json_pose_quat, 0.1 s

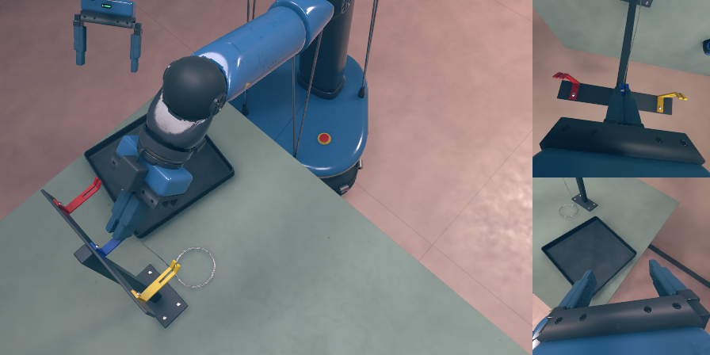R 533 -132 187, 69 25 -68, 54 -81 24, 94. L 779 203 319, 78 -12 -61, 16 99 0, 5. Base. Camera 800 508 894, -30 -29 -91, -58 81 -6
{"right": {"position": [0.533, -0.132, 0.187], "rotation": [0.002, -0.863, -0.310, -0.398], "gripper": 0.094}, "left": {"position": [0.779, 0.203, 0.319], "rotation": [0.440, 0.071, 0.895, -0.033], "gripper": 0.005}, "base": [0.000, 0.000, 0.000]}

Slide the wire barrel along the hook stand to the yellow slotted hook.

{"right": {"position": [0.533, -0.131, 0.187]}, "left": {"position": [0.776, 0.204, 0.324], "rotation": [0.440, 0.071, 0.894, -0.033], "gripper": 0.000}}
